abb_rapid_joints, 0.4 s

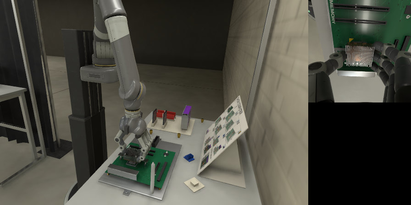R joints 56 48 12 117 -31 22 -29, 380 -321 85, 0 2 -100, 100 1 0, 60, tips 0 -43 176, 30 41 178, 0 41 178, -30 40 178. Torso joints 956. Base. Camera 674 -950 566, -29 89 -34, 95 32 3
MoveAbsJ [56.3,47.5,12.1,116.9,-31.2,21.9,-29.4], vmax, fine, tool0;
g_MoveTo 60.0;
Set_thumb [0.0,-42.7,175.6];
Set_index [30.3,40.6,178.1];
Set_middle [0.0,40.6,178.0];
Set_ring [-30.3,40.4,178.1];
Set_torso [955.6];
Set_base [0.0,0.0,0.0];

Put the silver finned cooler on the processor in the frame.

MoveAbsJ [55.8,48.8,11.4,116.4,-31.3,20.8,-28.9], vmax, fine, tool0;
g_MoveTo 45.0;
Set_thumb [0.0,-17.7,169.6];
Set_index [30.3,25.8,175.2];
Set_middle [0.0,26.7,175.7];
Set_ring [-30.3,25.6,175.1];
